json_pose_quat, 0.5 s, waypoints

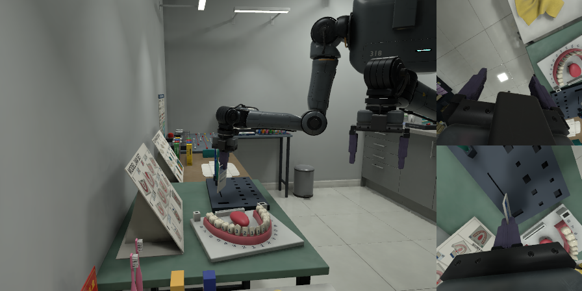R 247 -585 168, 0 -9 -100, -18 98 -8, 3. L 462 -33 299, 0 0 -100, 0 -100 0, 94. Base. Camera 1256 -13 467, -85 -50 -18, -51 86 -1
{"right": {"position": [0.247, -0.585, 0.168], "rotation": [0.003, 0.092, -0.995, 0.043], "gripper": 0.003}, "left": {"position": [0.462, -0.033, 0.299], "rotation": [0.000, -1.000, 0.000, 0.000], "gripper": 0.094}, "base": [0.000, 0.000, 0.000]}

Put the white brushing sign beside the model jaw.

{"right": {"position": [0.325, -0.519, 0.168], "rotation": [0.003, -0.186, -0.979, 0.085], "gripper": 0.000}}
